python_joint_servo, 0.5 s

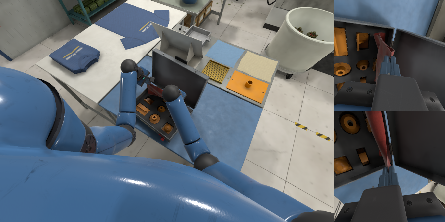R joints -45 21 89 -23 -97 -33, 511 87 192, 42 -14 -90, 85 -28 44, 2. L joints 19 15 98 16 -91 57, 588 324 192, 42 -14 -89, 85 -27 45, 2. Torso joints 781. Base. Camera 90 21 888, 44 16 -89, 34 -94 0
right.servo_j([-0.782, 0.370, 1.545, -0.410, -1.693, -0.569])
right.gripper.move(0.002)
left.servo_j([0.328, 0.260, 1.703, 0.273, -1.583, 0.987])
left.gripper.move(0.002)
torso.move(0.781)
base.move(0.000, 0.000, 0.000)

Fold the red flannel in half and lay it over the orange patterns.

right.servo_j([-0.813, 0.329, 1.474, -0.237, -1.700, -0.484])
right.gripper.move(0.001)
left.servo_j([0.350, 0.207, 1.646, 0.158, -1.655, 0.937])
left.gripper.move(0.000)
